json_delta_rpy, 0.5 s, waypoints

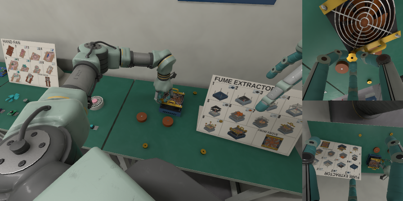R 448 -56 433, 0 0 -100, 0 100 0, 142, tips 0 -82 147, 71 41 147, -71 41 147. L 538 326 104, 0 -1 -100, 41 -91 1, 18, tips 0 17 145, 16 -9 147, -15 -7 145. Base. Head 38 46. Camera 89 50 645, 54 43 -72, 62 -79 0

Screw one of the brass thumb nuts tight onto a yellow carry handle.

{"right": {"position": {"x": 0.3, "y": 0.6, "z": -0.2}, "rotation": {"roll": 0.0, "pitch": 0.1, "yaw": 0.0}}, "left": {"position": {"x": 1.4, "y": 1.0, "z": -0.9}, "rotation": {"roll": 0.1, "pitch": -0.2, "yaw": -74.9}, "grip": 0.02, "thumb": {"thumb_x": 0.0, "thumb_y": -6.6, "thumb_z": -2.9}, "index": {"index_x": -9.3, "index_y": 9.8, "index_z": -5.6}, "middle": {"middle_x": 11.0, "middle_y": -2.1, "middle_z": -4.0}}, "base": {"forward": 0.1, "left": 0.0, "turn_left": 0.0}}
